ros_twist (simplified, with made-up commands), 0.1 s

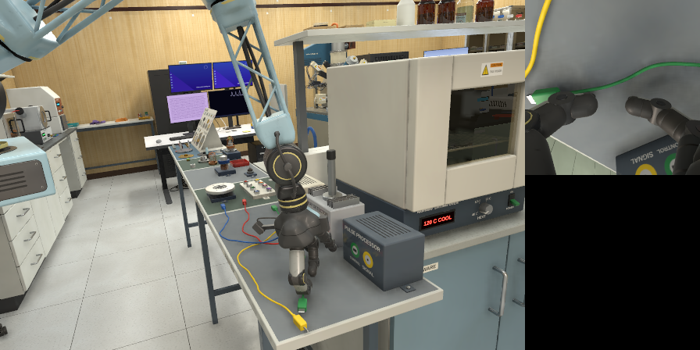R 585 -336 865, 11 -9 -99, 86 51 4, 30, tips 0 -29 158, 30 125 157, 0 25 160, -30 124 157. Camera 100 -828 1308, 59 76 -27, 78 -62 -8

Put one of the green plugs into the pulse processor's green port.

twist: {linear: {x: -0.029, y: -0.035, z: 0.030}, angular: {x: -0.01, y: 0.01, z: -0.66}}
gripper: {position: 0.029}
thumb: {thumb_x: 0.000, thumb_y: 0.000, thumb_z: 0.000}
index: {index_x: 0.000, index_y: 0.000, index_z: 0.000}
middle: {middle_x: 0.000, middle_y: 0.000, middle_z: 0.000}
ring: {ring_x: 0.000, ring_y: 0.000, ring_z: 0.000}
